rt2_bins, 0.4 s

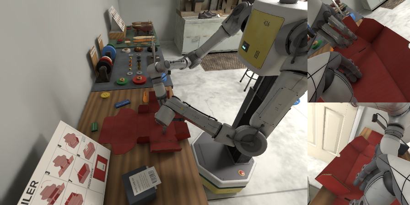R 537 -15 71, -24 0 -97, 0 100 0, 29, tips 15 28 134, 25 73 135, 6 73 135, -12 72 131. L 570 129 18, -2 0 -100, -11 99 0, 63, tips 12 -11 134, 25 -90 135, 7 -90 134, -11 -92 131. Base. Camera 636 709 715, -2 -76 -65, -100 5 -2

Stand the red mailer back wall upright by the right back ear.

0 189 128 121 128 112 128 175 128 128 128 128 128 128 128 128 128 128 128 128 128 128 128 128 128 128 103 128 128 128 128 128 128 128 128 128 128 128 128 128 128 128
